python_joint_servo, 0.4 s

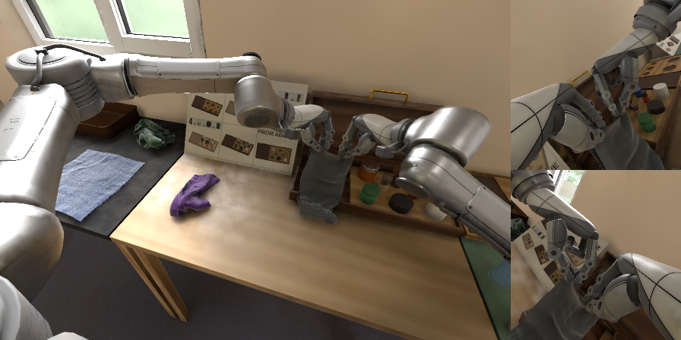R joints 50 42 -39 125 37 -71 49, 648 -57 199, 25 28 -93, 82 44 36, 0, tips 17 42 135, 27 52 135, 6 54 136, -11 46 60. L joints 86 57 -76 103 -114 33 -134, 646 7 202, 20 -34 -92, -75 55 -37, 0, tips 18 -45 133, 26 -62 135, 6 -59 134, -11 -47 60. Torso joints 642. Base. Head 17 41. Camera 136 25 548, 71 22 -66, 29 -96 0
right.servo_j([0.864, 0.732, -0.686, 2.180, 0.644, -1.236, 0.847])
right.gripper.move(0.000)
right.move_thumb(0.017, 0.042, 0.135)
right.move_index(0.027, 0.052, 0.135)
right.move_middle(0.006, 0.054, 0.136)
right.move_ring(-0.011, 0.046, 0.060)
left.servo_j([1.493, 1.001, -1.321, 1.805, -1.990, 0.570, -2.335])
left.gripper.move(0.000)
left.move_thumb(0.018, -0.045, 0.133)
left.move_index(0.026, -0.062, 0.135)
left.move_middle(0.006, -0.059, 0.134)
left.move_ring(-0.011, -0.047, 0.060)
torso.move(0.642)
base.move(0.000, 0.000, 0.000)
head.move(0.299, 0.722)

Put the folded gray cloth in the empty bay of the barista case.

right.servo_j([0.869, 0.722, -0.691, 2.127, 0.647, -1.202, 0.819])
right.move_thumb(0.020, 0.067, 0.124)
right.move_index(0.022, 0.041, 0.130)
right.move_middle(0.005, 0.040, 0.129)
left.servo_j([1.500, 0.983, -1.351, 1.750, -1.968, 0.531, -2.376])
left.move_thumb(0.020, -0.064, 0.125)
left.move_index(0.024, -0.050, 0.131)
left.move_middle(0.006, -0.050, 0.130)
